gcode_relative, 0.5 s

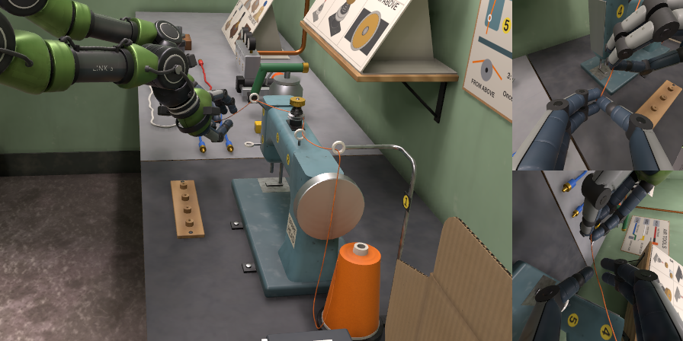R 586 188 152, 62 70 -36, 2 44 90, 10, tips 0 -14 146, 12 13 147, -12 13 146. L 562 247 118, 65 -54 -54, -67 -74 -7, 0, tips 0 7 146, 12 -4 147, -12 -3 147. Base. Camera 413 -1010 618, 18 88 -44, 98 -17 5

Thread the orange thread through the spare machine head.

T1 G91 G1 X1.8 Y-0.3 Z-1.0 A0.0 B0.0 C0.0 S0.0
T1 M100 (thumb) 0.0 6.1 0.0
T1 M100 (index) 0.0 -5.1 0.0
T1 M100 (middle) 0.0 -4.3 -0.7
T2 G91 G1 X0.4 Y-0.9 Z0.9
